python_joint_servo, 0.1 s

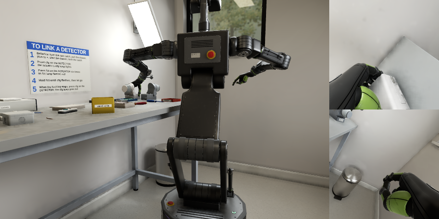R joints 66 51 -66 73 117 -54 -57, 583 -230 946, 13 25 -96, 44 85 29, 0, tips 33 78 94, 28 110 122, 6 40 64, -10 37 59, -22 37 54. L joints 83 76 -101 83 51 -81 85, 420 617 888, -22 7 -97, -29 -96 0, 75, tips 15 -3 125, 22 -94 126, 4 -93 126, -12 -93 122, -26 -93 108. Torso joints 427. Base. Camera -1361 -161 988, 95 28 -12, 28 -96 -1
right.servo_j([1.154, 0.888, -1.150, 1.280, 2.044, -0.950, -1.003])
right.gripper.move(0.000)
right.move_thumb(0.033, 0.078, 0.094)
right.move_index(0.028, 0.110, 0.122)
right.move_middle(0.006, 0.040, 0.064)
right.move_ring(-0.010, 0.037, 0.059)
right.move_little(-0.022, 0.037, 0.054)
left.servo_j([1.453, 1.320, -1.760, 1.440, 0.895, -1.414, 1.487])
left.gripper.move(0.075)
left.move_thumb(0.015, -0.003, 0.125)
left.move_index(0.022, -0.094, 0.126)
left.move_middle(0.004, -0.093, 0.126)
left.move_ring(-0.012, -0.093, 0.122)
left.move_little(-0.026, -0.093, 0.108)
torso.move(0.427)
base.move(0.000, 0.000, 0.000)

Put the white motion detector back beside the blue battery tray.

right.move_index(0.029, 0.110, 0.122)
left.servo_j([1.452, 1.320, -1.761, 1.441, 0.893, -1.413, 1.489])
left.gripper.move(0.061)
left.move_thumb(0.016, -0.042, 0.119)
left.move_index(0.021, -0.076, 0.127)
left.move_middle(0.004, -0.081, 0.125)
left.move_ring(-0.012, -0.087, 0.122)
left.move_little(-0.028, -0.093, 0.108)
